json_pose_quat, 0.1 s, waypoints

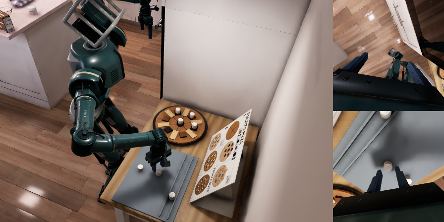R 389 -421 66, -1 0 -100, -73 -68 1, 36. L 221 444 264, 1 0 -100, 52 -85 0, 110. Base. Camera 459 -1181 1176, -4 71 -70, 100 8 3
{"right": {"position": [0.389, -0.421, 0.066], "rotation": [0.003, 0.917, -0.400, -0.004], "gripper": 0.036}, "left": {"position": [0.221, 0.444, 0.264], "rotation": [0.000, -0.962, -0.272, -0.004], "gripper": 0.110}, "base": [0.000, 0.000, 0.000]}

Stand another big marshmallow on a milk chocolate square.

{"right": {"position": [0.389, -0.421, 0.064], "rotation": [-0.002, 0.915, -0.404, -0.004]}, "left": {"position": [0.220, 0.444, 0.264], "rotation": [-0.002, -0.963, -0.270, -0.002]}}
